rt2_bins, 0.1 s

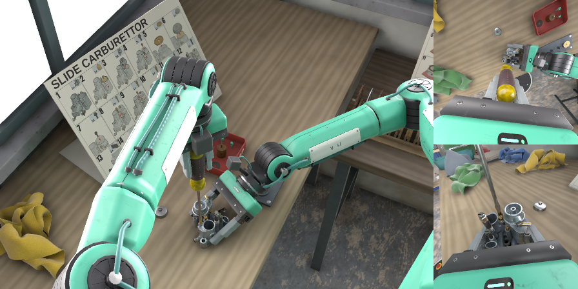R 560 -60 20, 28 84 -47, 95 -32 0, 75. L 559 -42 250, -7 3 -100, -43 -90 1, 31. Base. Camera 139 433 1053, 40 -51 -76, -79 -61 -1

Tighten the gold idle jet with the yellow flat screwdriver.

0 128 128 128 128 128 128 104 128 128 128 128 128 128 255 128 128 128
